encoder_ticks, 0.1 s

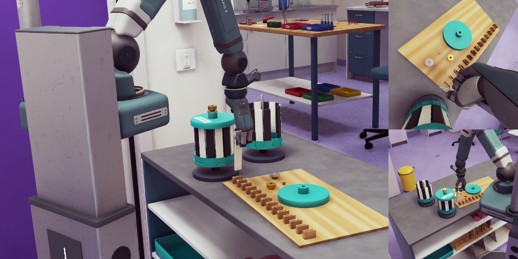R joints 13 35 127 18 106, 451 -62 147, 30 52 -80, -39 -70 -60, 0, tips 17 46 121, 22 55 99, 5 59 105. Torso joints 767. Base. Camera -900 -1119 628, 71 65 -25, 66 -75 -6
2197,2447,3492,2250,3256,0,17,46,121,22,55,99,5,59,105,767,0,0,2048

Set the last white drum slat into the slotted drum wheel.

2178,2475,3377,2341,3235,0,17,51,119,22,54,98,5,58,104,767,0,0,2048
